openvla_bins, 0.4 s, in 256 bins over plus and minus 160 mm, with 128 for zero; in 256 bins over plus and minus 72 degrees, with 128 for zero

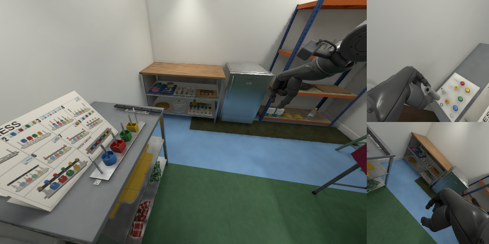R 324 -69 423, -1 78 62, -10 -62 78, 12, tips 14 28 125, 15 66 126, 6 43 74, -10 41 66, -22 39 60. L -717 -46 284, 6 67 74, 89 31 -35, 6, tips 15 -32 124, 15 -61 126, 7 -45 63, -10 -42 56, -22 -41 51. Base. Head -6 33. Camera 528, 1 -78 -62

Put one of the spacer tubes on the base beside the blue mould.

128 128 128 128 128 128 31 128 128 128 128 128 128 128 128 128 128 128 128 128 128 128 203 123 132 128 128 128 0 128 128 128 128 128 128 128 128 128 128 128 128 128 128 128 128 128 128 128 128
